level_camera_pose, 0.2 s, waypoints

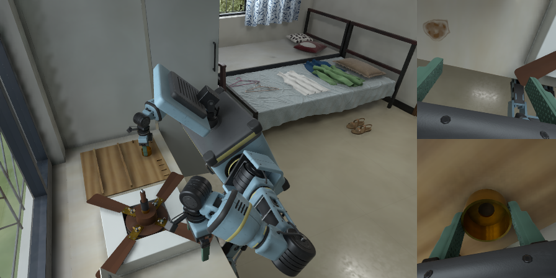R -359 1056 1381, 1 100 0, -3 0 100, 57. L -31 784 567, 0 100 1, -40 0 92, 110. Base. Camera 1089, 0 58 82, 100 0 0
R410764595501600500497500600057 L492696392500600501460500592110 B500500500

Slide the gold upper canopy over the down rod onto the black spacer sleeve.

R410763594501600500497500600045
